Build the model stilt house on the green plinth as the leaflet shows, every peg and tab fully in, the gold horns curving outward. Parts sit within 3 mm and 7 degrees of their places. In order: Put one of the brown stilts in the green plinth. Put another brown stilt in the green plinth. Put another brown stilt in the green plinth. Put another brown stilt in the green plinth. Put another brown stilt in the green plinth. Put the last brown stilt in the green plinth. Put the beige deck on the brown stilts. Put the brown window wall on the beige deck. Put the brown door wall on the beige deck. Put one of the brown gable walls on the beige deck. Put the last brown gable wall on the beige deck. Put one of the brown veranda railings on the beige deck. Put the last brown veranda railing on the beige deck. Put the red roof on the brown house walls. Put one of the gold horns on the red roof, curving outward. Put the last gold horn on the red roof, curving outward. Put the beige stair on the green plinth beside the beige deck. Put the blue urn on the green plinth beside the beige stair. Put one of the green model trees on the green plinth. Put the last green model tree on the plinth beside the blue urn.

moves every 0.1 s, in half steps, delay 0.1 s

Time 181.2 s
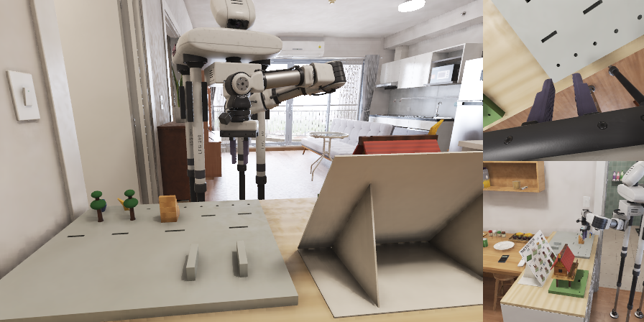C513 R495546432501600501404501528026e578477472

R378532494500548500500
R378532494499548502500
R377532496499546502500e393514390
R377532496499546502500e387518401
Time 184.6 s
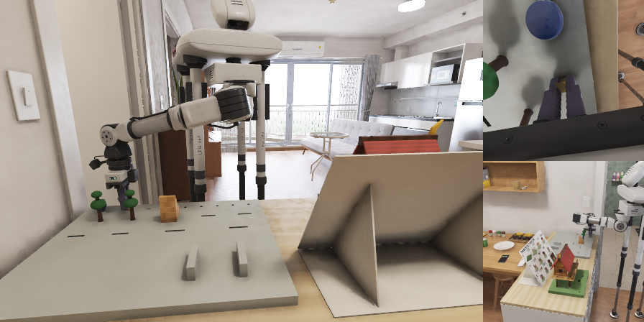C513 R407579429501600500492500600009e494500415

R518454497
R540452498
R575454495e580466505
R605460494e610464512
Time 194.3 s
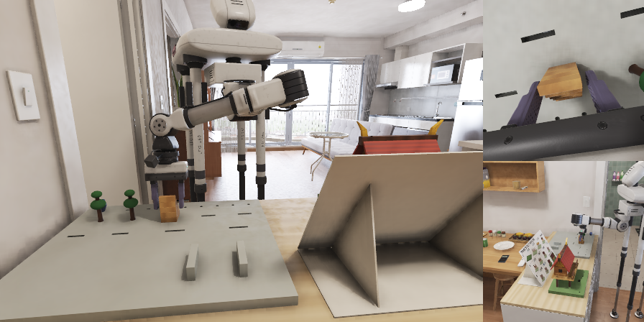C513 R447574412501599487400500491060e533490422

hold
hold
R500500500500500500460
R500500500500500500460
R500500500500500500460
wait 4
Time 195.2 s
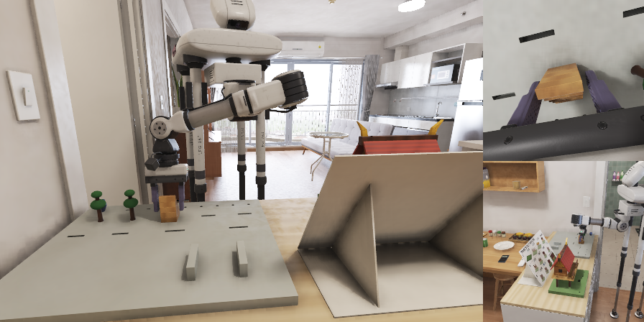C513 R447574412501599487400500491059e533490422

R500500500500500500460
R500500500500500500490
R500500500500500500490
R500500500500500500490
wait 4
R500496500
R500492500
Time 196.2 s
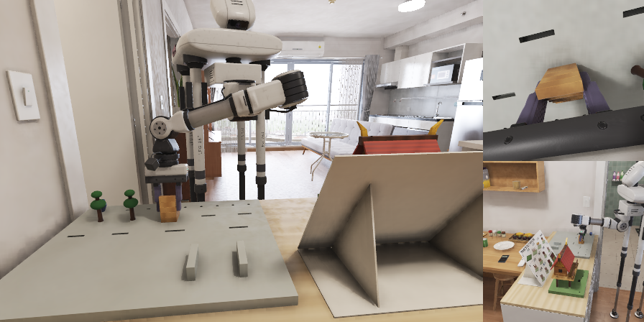C513 R447574412501599487400500491044e533490422

R500490500
R500490500
R500488500
R500488500
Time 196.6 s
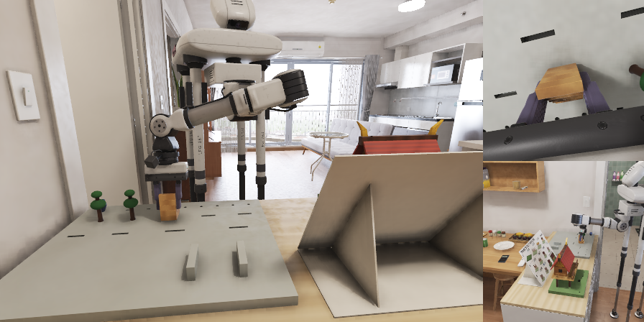C513 R447573411501599487400500491044e533489423

R500490500
hold
hold
hold
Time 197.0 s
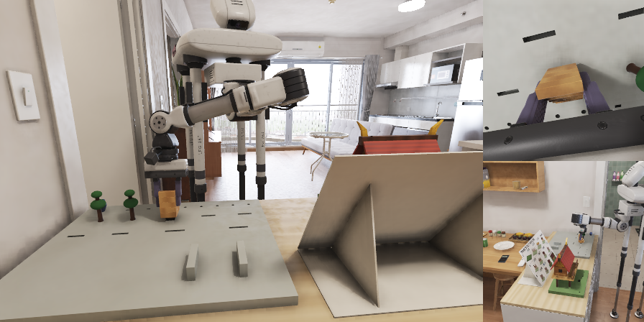C513 R447571411501599487400500491044e534488423

R500484500
R499464502
R506444502e515468511
R518430504e523458520
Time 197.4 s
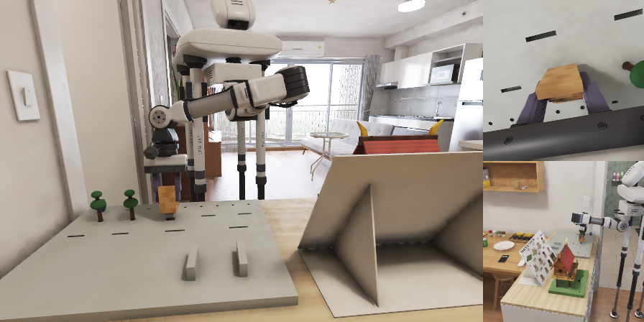C513 R447566412501599487400500491044e534487423

R544424512e551454537
R577428521e580462557
R603446525e601470577
R617468527e610488590
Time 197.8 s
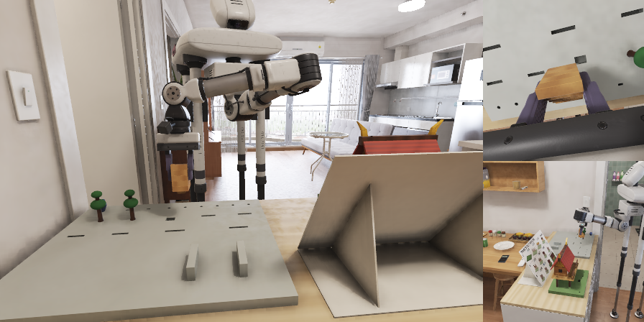C513 R459551414501599486400500491044e545478431

R624482527e609496605
R625484530e603500617
R625482530e594506627
R625482530e584512636
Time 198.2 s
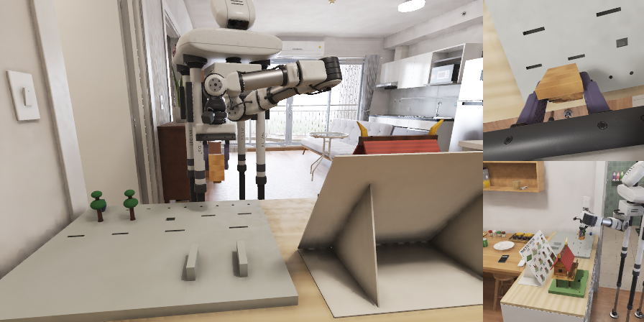C513 R488545421501599486400500491044e572477460

R625484530e571516645
R625484530e555520648
R623482529e541524648
R623482529e529526646
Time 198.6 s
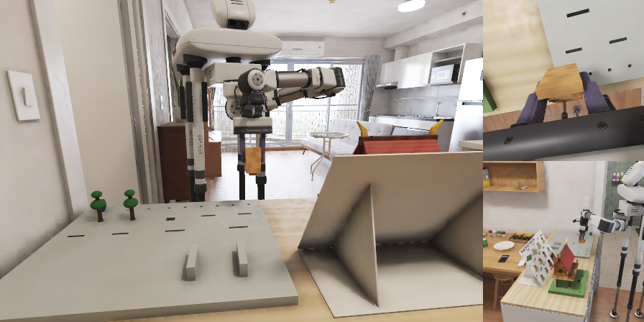C513 R511542426501599486400499491044e583480483

R625482530e514528639
R625482530e501524626
R623482529e493524613
R623482529e487522599
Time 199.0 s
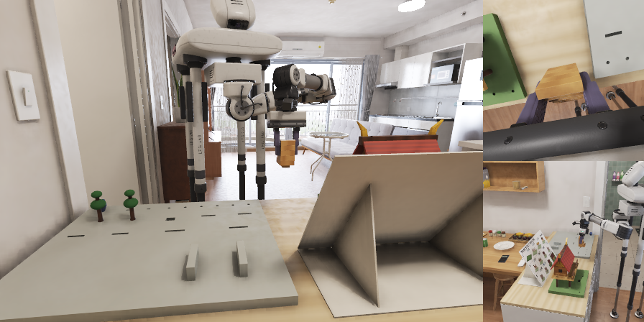C513 R540538433500599486400499491044e586487519

R625484530e484524583
R625482530e483520572
R623484529e484518558
R624486527e485512546
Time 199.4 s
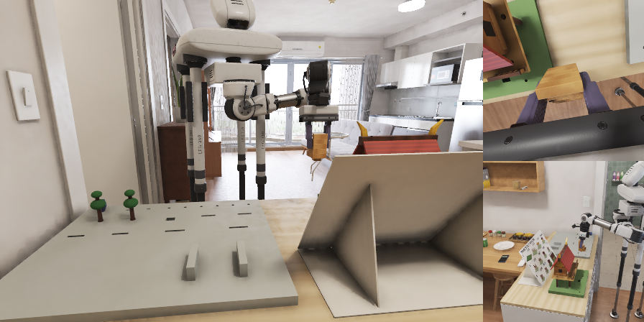C513 R563535439500599487400499491044e584491532

R626498528e488516536
R624512527e491520527
R615538527e494528519
R604562523e496536511
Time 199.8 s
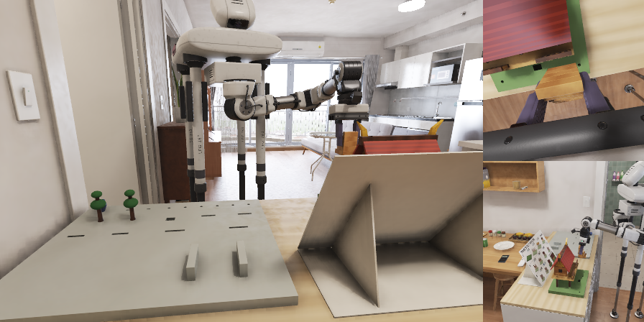C513 R592537445500599487400499491044e581497541

R584588519e499548508
R563606512
R538608506e496554505
R520600502e498544499
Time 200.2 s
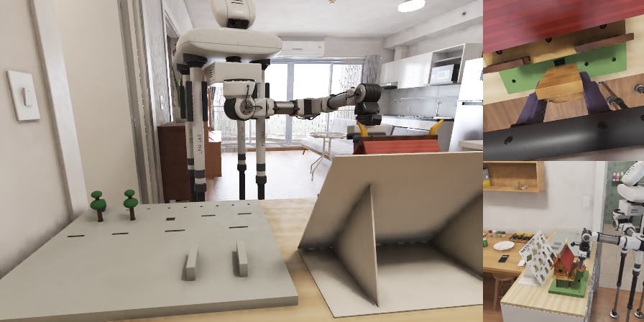C513 R605554449500599487400499491044e580505543

R508572501
R503546499
R500520500
hold
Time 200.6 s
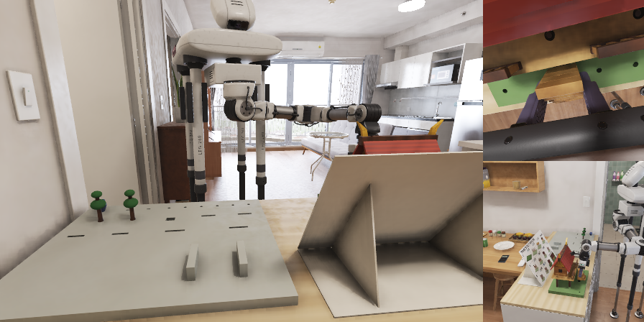C513 R607568449501599487400500491044e580512543

hold
hold
R499500496
R501502492
R499502489
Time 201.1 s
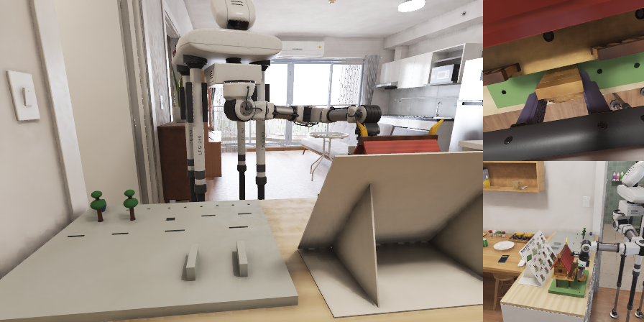C513 R607568448501599487400500491044e580513543

R499502489
R499502489
R501506492
R501508496
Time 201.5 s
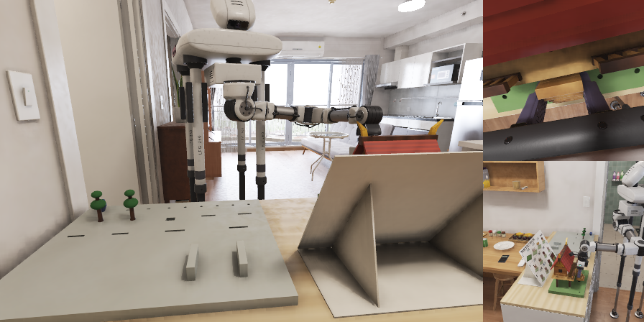C513 R607569446501599487400500491044e581513541

R500510500
R500510500
R500510500
R500512500
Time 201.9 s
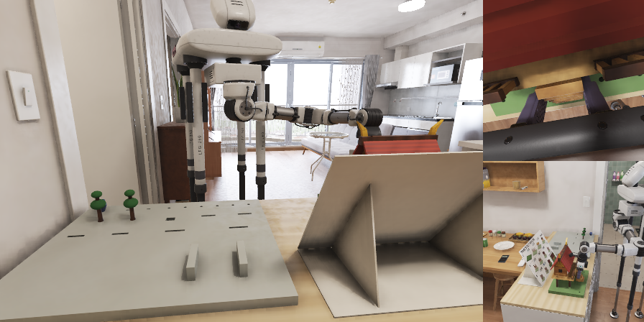C513 R607571446501599487400500491044e581514541

R500512500
R500512500
hold
hold
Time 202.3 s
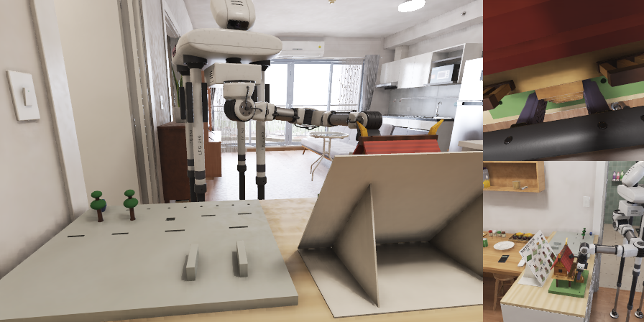C513 R607573446501599487400500491044e580516541

R500502500500500500516
hold
hold
hold
hold
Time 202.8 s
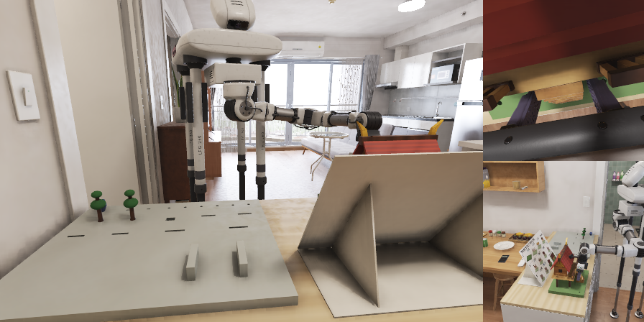C513 R607574446501599487400500491060e580516541

R500500500
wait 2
R500476500
R500450500e504468499
R498418499e504456499
R494398498e505448497
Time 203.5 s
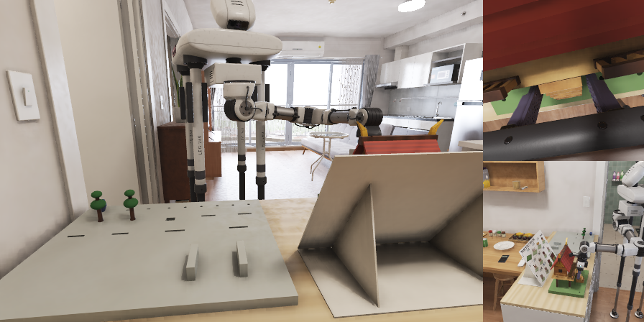C513 R607569446501599487400500491060e581513541

R468400494
R435416487499496502500
R406446480499494502500e502468494
R388476476501494503490e504474487
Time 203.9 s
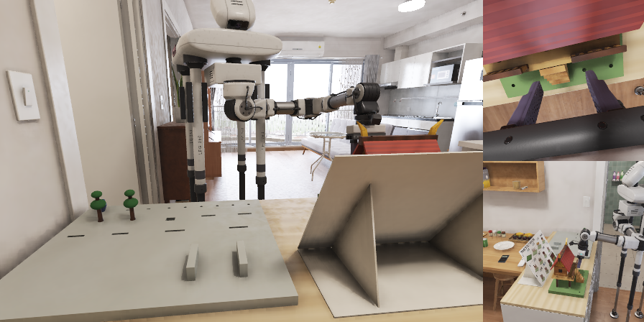C513 R600549445501599486400500490060e581504541

R378494473501494503500
R376500473499494502500
R376500473499492502500e514490463
R376500473499492502500e516480451
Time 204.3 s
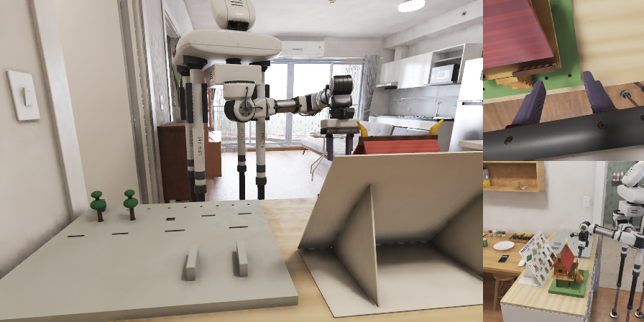C513 R576545440501599487401499485050e583500537

R376500473501494503500
R376502475501494503500
R376500473499494502500
R376500473499494502500e512474397
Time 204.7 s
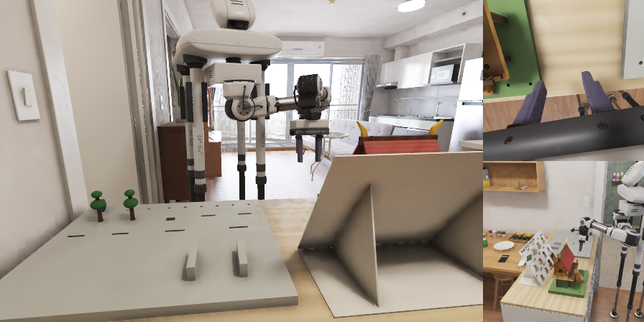C513 R546545434501599487402499479050e587495519

R376500475499494502500e504466384
R376500475501492503500
R375500477501492503500
R374498480499494502500
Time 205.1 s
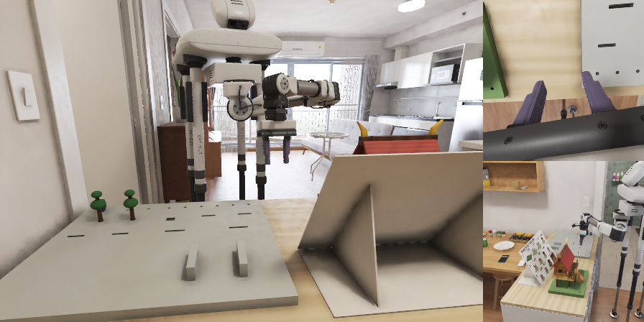C513 R523545429502599488403499475050e588490499

R375498483499494502500e461468361
R374498487499494504500e444468362
R375500489499492502500e430470364
R374500493501492503500e416474368
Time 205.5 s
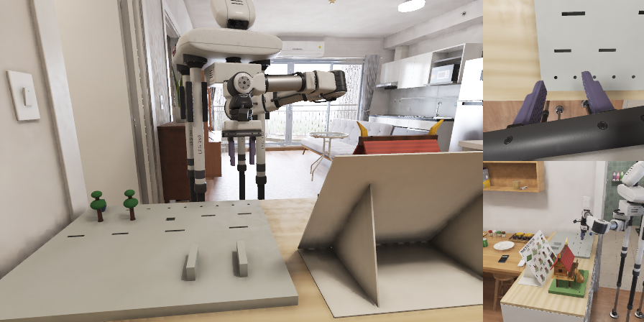C513 R497545426502599488405498470050e579483469

R373498497501494503500e405478377
R374498499499494502500e395480388
R375500502499494502500e387482401
R374498501499494502500e383484412
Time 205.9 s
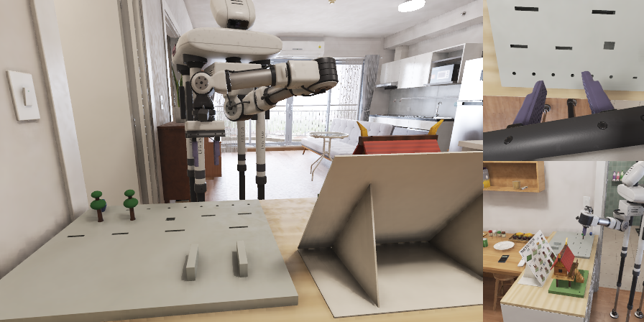C513 R470545425502599488406498465050e559478442

R373498503499494502500e375486424
R375498504499492502500e375492437
R375498504501492503500e374498449
R375498504501494503500e374502460
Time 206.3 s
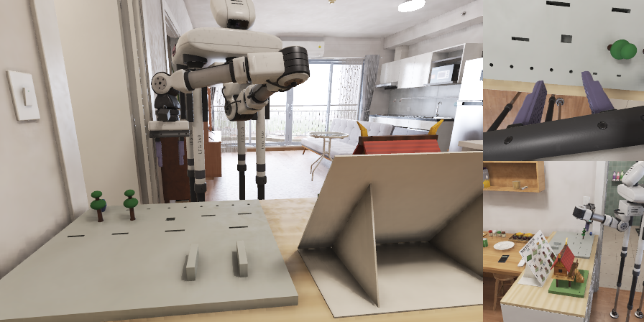C513 R444545426502599488408497460050e532475426

R375500504499494502500e375502470
R375500502499494502500e376506479
R375508502499494502500e378512488
R379520503501494503500e382520496
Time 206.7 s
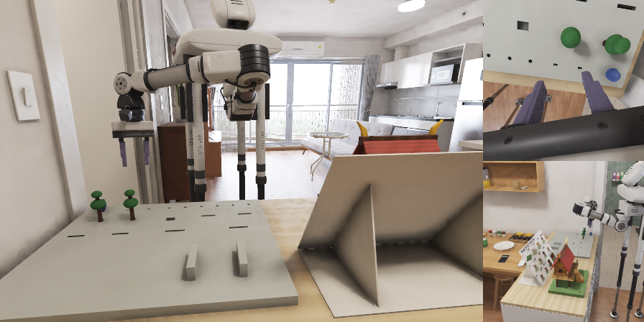C513 R417545427502599488410497456050e504475419

R390546502501494503500
R406570499499494502500
R434590498
R461594498e458552499
